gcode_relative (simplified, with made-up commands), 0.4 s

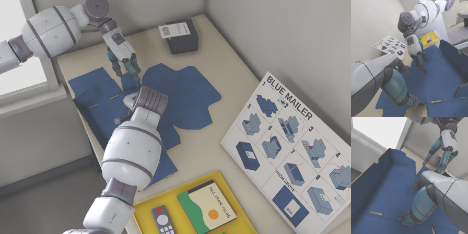R 722 61 33, 0 0 -100, 28 96 0, 53, tips 21 8 153, 21 108 154, 8 54 92. L 789 208 101, 2 -20 -98, -15 97 -20, 54, tips 22 -7 153, 22 -109 154, 8 -54 93. Base. Camera 300 -715 1141, 38 50 -77, 80 -61 0

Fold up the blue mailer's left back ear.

T1 G91 G1 X31.5 Y-60.7 Z10.6 A3.2 B-0.8 C-4.0 S37.7
T1 M100 (thumb) 1.6 11.6 -12.1
T1 M100 (index) 1.5 -12.6 -12.9
T2 G91 G1 X-37.2 Y-9.8 Z3.8 A4.2 B1.4 C14.0 S53.3
